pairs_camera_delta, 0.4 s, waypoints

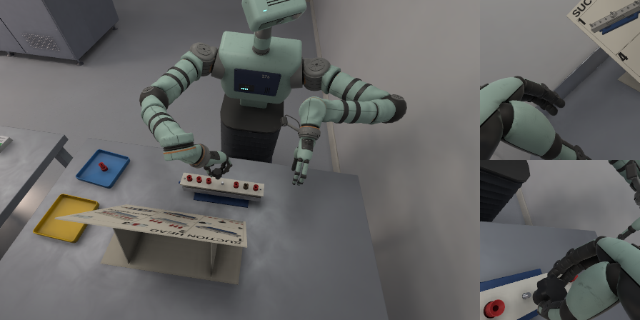R -71 37 710, -3 63 78, 90 -32 29, 24, tips 11 19 104, 20 55 105, 5 56 105. L 171 43 687, -17 83 53, 9 -52 85, 63, tips 13 -2 106, 20 -77 106, 5 -77 105. Base. Camera 1611, 6 -58 -81

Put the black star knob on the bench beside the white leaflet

R: position x=-52 y=-4 z=-5 rotation rx=-10.4 ry=+19.4 rz=+17.5 grip=-15 thumb thumb_x=+3 thumb_y=+21 thumb_z=-7 index index_x=-2 index_y=-12 index_z=-4 middle middle_x=+0 middle_y=-11 middle_z=-4 | L: position x=-102 y=-23 z=+15 rotation rx=+0.8 ry=-3.0 rz=+3.6 grip=-2 thumb thumb_x=+0 thumb_y=+1 thumb_z=-2 index index_x=+0 index_y=+2 index_z=+0 middle middle_x=+0 middle_y=+1 middle_z=+0 | base forward=+0 left=+0 turn_left=+0.0
